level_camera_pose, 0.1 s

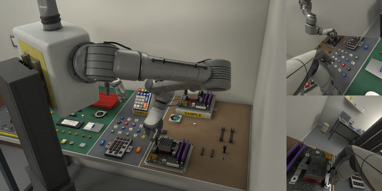R -2 814 973, -1 100 -2, -62 -2 -78, 1, tips 18 37 121, 19 61 124, 7 48 68, -11 46 61. L -215 747 1275, 1 100 0, -76 1 65, 104, tips 9 10 133, 25 -112 135, 7 -113 135, -11 -113 131. Base. Camera 880, -4 51 86, 100 7 0
R500703493499600498438498422001t500500500i500500500m500500500r500500500 L446687569501600500424501565104t500500500i500500500m500500500r500500500 B500500500

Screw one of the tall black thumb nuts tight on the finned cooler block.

R500703493498600499406498466000t501513496i503486493r499501499 L446687569500600500424500565104
